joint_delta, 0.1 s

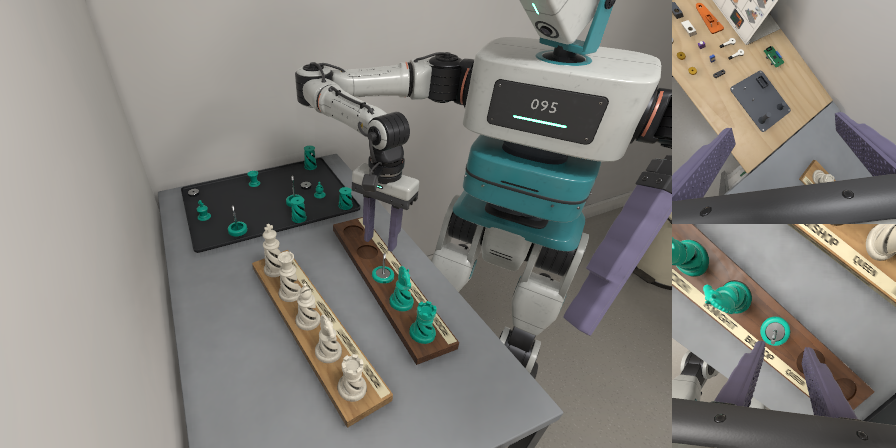R joints 89 56 -88 122 89 -91 68, 384 -218 921, 1 0 -100, -3 -100 0, 48. L joints 116 23 -87 50 92 -81 59, 701 187 1220, 55 -14 -82, 38 -83 40, 128. Torso joints 353. Camera 1008 80 1506, -65 -44 -62, -55 84 -1

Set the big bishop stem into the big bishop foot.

R499581511539498504375500 L500500500501500500501500
